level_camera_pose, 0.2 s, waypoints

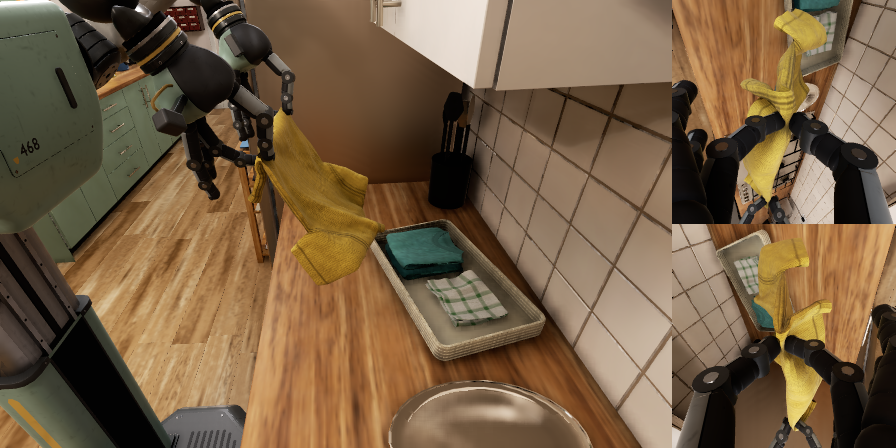R -112 180 450, 47 86 22, -88 47 3, 1, tips 0 -11 145, 23 78 145, 0 7 147, -23 89 140. L -109 179 653, 46 86 -21, 89 -46 5, 0, tips 0 13 145, 23 -77 145, 0 -5 146, -23 -77 145. Base. Camera 1524, -2 55 84, 100 4 0
R472545363547586522412547503001t500500500i500500500m500500500r500500500 L473545413546586479589454505000t500500500i500500500m500500500r500500500 B500500500

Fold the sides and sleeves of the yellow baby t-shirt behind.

R495565364545587522411545503000t500513494m500480489 L496565413544587479590456505000t500485494m500520489 B498500500
